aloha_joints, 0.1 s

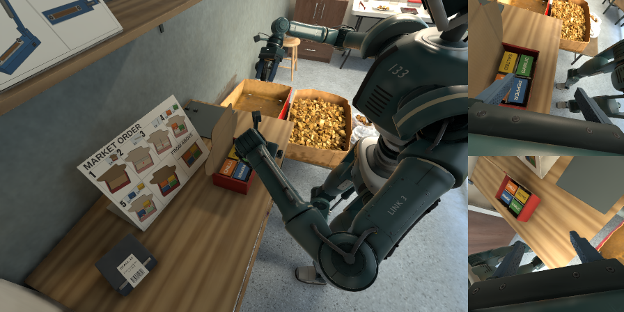R joints 36 67 -28 100 102 -81 -19, 457 -314 249, 17 56 -81, 66 -67 -32, 84. L joints 58 52 -64 109 104 -68 -52, 407 102 216, -11 -66 -74, -99 15 1, 110. Torso joints 496. Base. Camera 380 626 752, 15 -66 -74, -98 -22 -1
[1.009, 0.906, -1.125, 1.898, 1.816, -1.181, -0.909, 1.00, 0.628, 1.177, -0.489, 1.740, 1.774, -1.407, -0.324, 0.76, 0.496, 0.000, 0.000, 0.000]

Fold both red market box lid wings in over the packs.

[1.009, 0.907, -1.124, 1.898, 1.817, -1.181, -0.910, 1.00, 0.699, 1.079, -0.561, 1.676, 1.760, -1.411, -0.566, 0.76, 0.496, 0.000, 0.000, 0.000]
